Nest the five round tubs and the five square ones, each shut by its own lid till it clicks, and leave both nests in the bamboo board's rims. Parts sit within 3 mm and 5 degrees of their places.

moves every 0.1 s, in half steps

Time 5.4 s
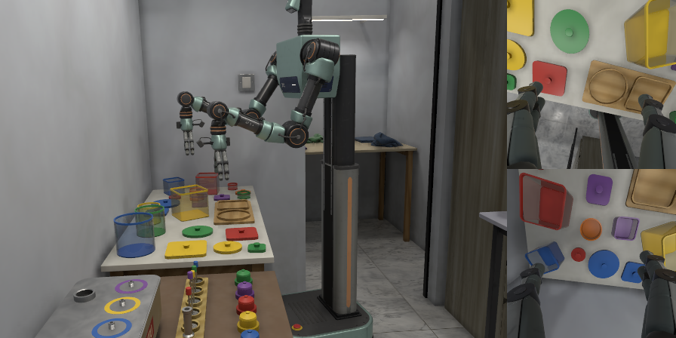C511 R418576750500600500526500403126t500425646i512574647m488574647e490543770 L462585652500600500474500597126t500575645i512426647m488426647e535552673

R502498500 L502498500
B500502503
B501508511
B501515522
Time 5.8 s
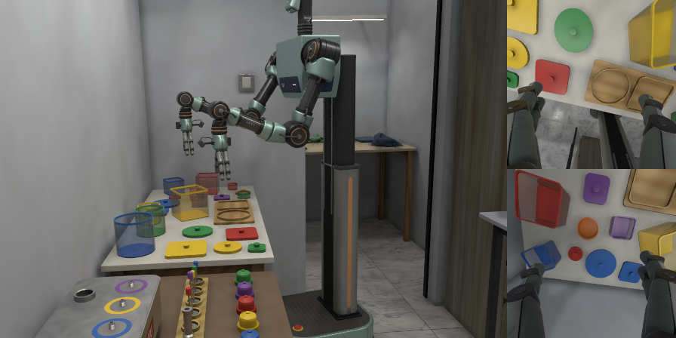C511 R417576745500600500528500404126t500425646i512574647m488574647e490543768 L464584649500600499472501596126t500575645i512426647m488426647e536552671

B501523532
B502530542
B502536551
B502542559
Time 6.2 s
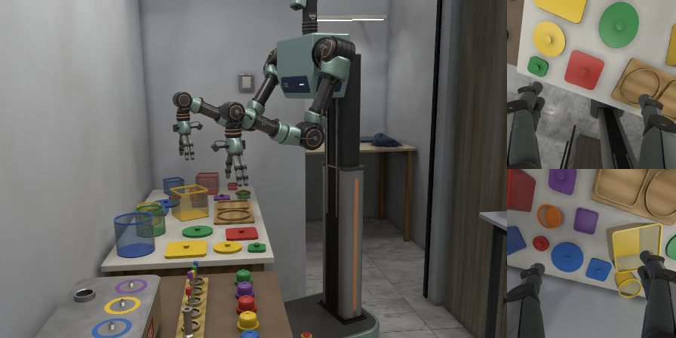C511 R421576709500600500541500409126t500425646i512574647m488574647e489543745 L480585621500600500459500591126t500575645i512426647m488426647e547552655

B501546565
B501549570
B501552574
B501555578
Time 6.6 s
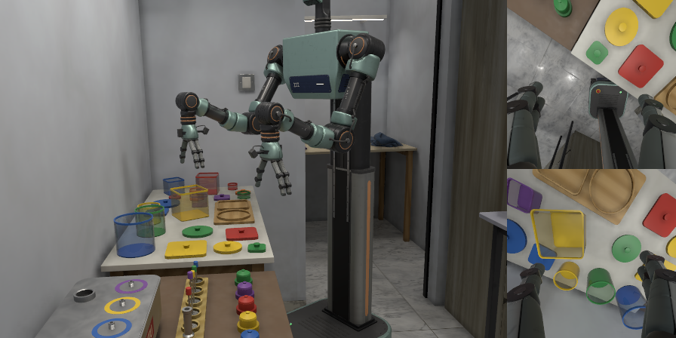C511 R436576658500600500560500420126t500425646i512574647m488574647e495543709 L513585584500600500440500580126t500575645i512426647m488426647e570552633

B501555578
B501553576
B501553576
B502550571
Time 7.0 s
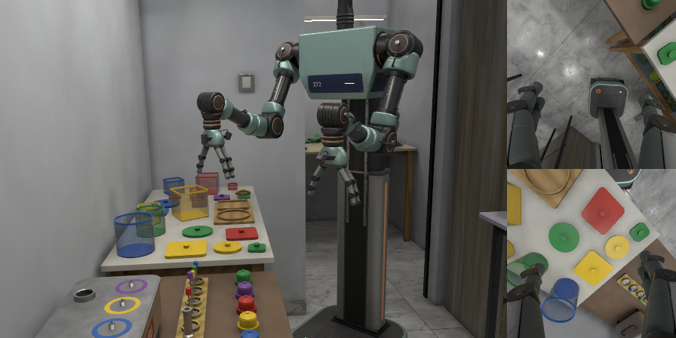C511 R464576606500600500577500436126t500425646i512574647m488574647e510543670 L557585553500600500423500564126t500575645i512426647m488426647e601552614

B502546565
B501541560
L498498504 B501535550
B502529542
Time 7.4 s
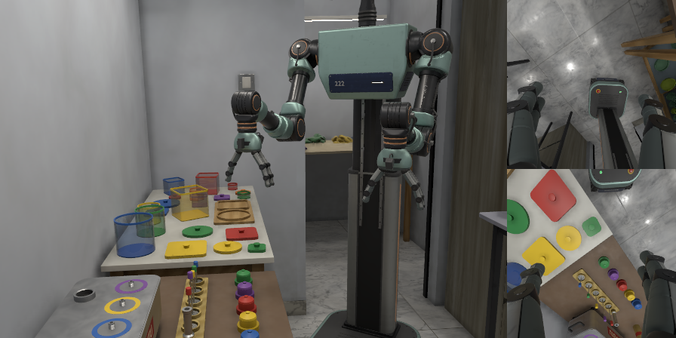C511 R493575574500600501587501450126t500425646i512574647m488574647e527543642 L593585537500600500413500549126t500575645i512426647m488426647e627552604

B501521531
R493500507 B501515523
B501508511
hold
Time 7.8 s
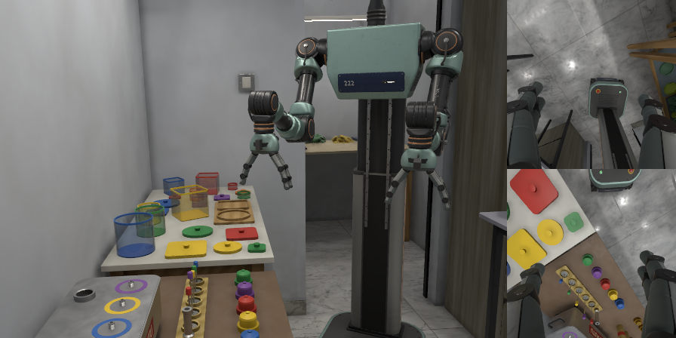C511 R503575565500600500590500455126t500425646i512574647m488574647e535543633 L605585534500600500410500544126t500575645i512426647m488426647e637552602

hold
hold
hold
hold
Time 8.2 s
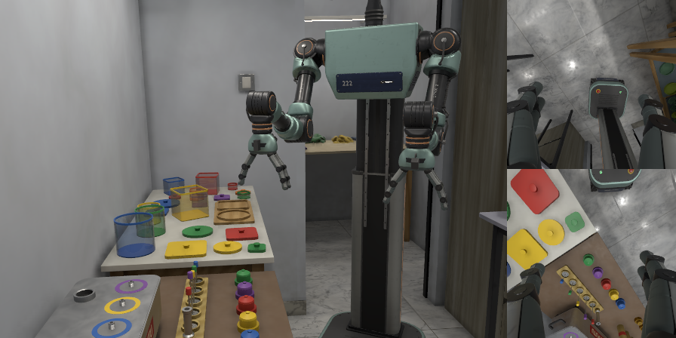C511 R502576565500600500589500455126t500425646i512574647m488574647e535543633 L604585534500600500410500544126t500575645i512426647m488426647e637552602

R502500502500502500500t500501500i500499500m500499500 L506500503t500499500i500501500m500501500
R497512512500514500500t500509500i500491500m500491500 L516510518t500491500i500509500m500509500
R493528527500528500500t500512500i500488500m500488500 L528520537t500488500i500512500m500512500
R489544542500544500500t500511499i500489499m500489499 L543528560t500489500i500511500m500511500
